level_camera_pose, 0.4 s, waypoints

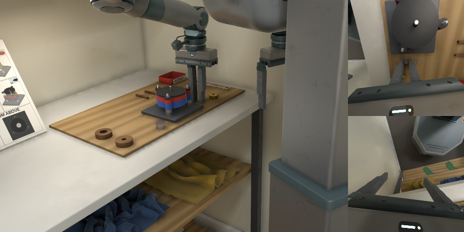R 296 454 1153, 0 100 0, -89 0 -45, 128. L 48 464 1228, 0 100 -1, -82 1 57, 18. Base. Camera 486, -3 39 92, 100 7 0
R574614538500600500411500455128 L512616557500600499418501557018 B500500500

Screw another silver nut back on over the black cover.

L512616557500600499418501557006
